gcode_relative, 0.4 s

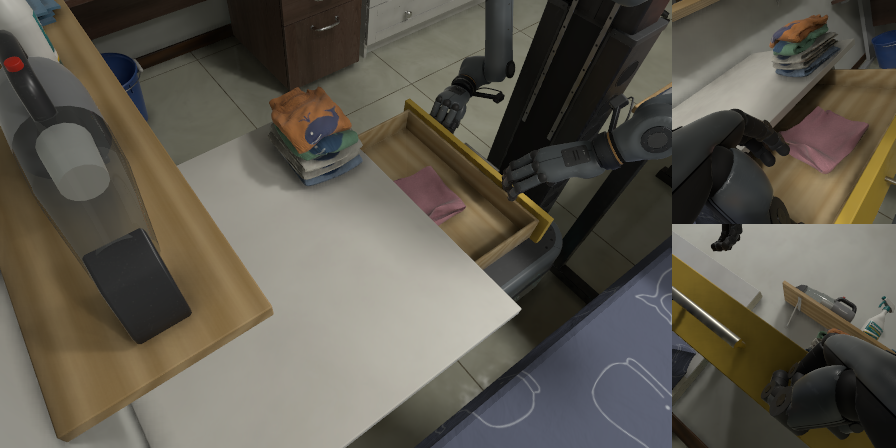R 161 -129 652, 68 22 -70, 67 22 71, 0, tips 38 63 102, 25 42 64, 6 41 65, -13 38 59. L 226 163 800, -2 -24 -97, -86 49 -10, 75, tips 17 -1 124, 28 -92 125, 6 -92 124, -17 -92 121. Base. Camera 879 423 1496, -34 -47 -82, -81 58 0

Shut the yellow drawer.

T1 G91 G1 X16.2 Y0.6 Z0.7
T2 G91 G1 X0.0 Y0.0 Z0.0 A0.0 B0.0 C0.0 S75.1
